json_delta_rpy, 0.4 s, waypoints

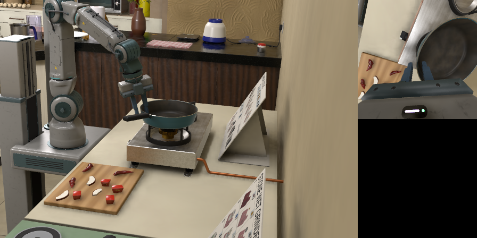R 411 -135 195, 21 11 -97, 82 52 24, 24. Base. Camera 862 -1668 719, -19 93 -32, 98 22 4

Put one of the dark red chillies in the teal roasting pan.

{"arm": {"position": {"x": -35.7, "y": -33.7, "z": 12.9}, "rotation": {"roll": -2.6, "pitch": 5.6, "yaw": -5.0}}, "base": {"forward": 0.0, "left": 0.1, "turn_left": 0.0}}
